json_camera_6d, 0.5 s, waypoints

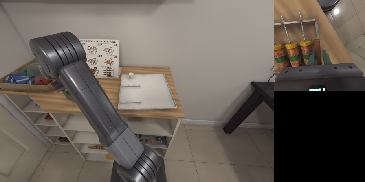R -430 29 753, 0 76 65, -58 52 -62, 22. Base. Head 2 40. Camera 671, 0 -76 -65
{"arm": {"position": [-0.430, 0.029, 0.753], "rotation": [0.812, 0.379, -0.444, -0.584, 0.523, -0.621], "gripper": 0.022}, "base": [0.000, 0.000, 0.000], "head": [0.032, 0.702]}

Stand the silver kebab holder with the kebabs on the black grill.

{"arm": {"position": [-0.430, 0.029, 0.754], "rotation": [0.812, 0.377, -0.446, -0.584, 0.523, -0.621], "gripper": 0.000}, "base": [0.000, 0.000, 0.000], "head": [0.029, 0.701]}
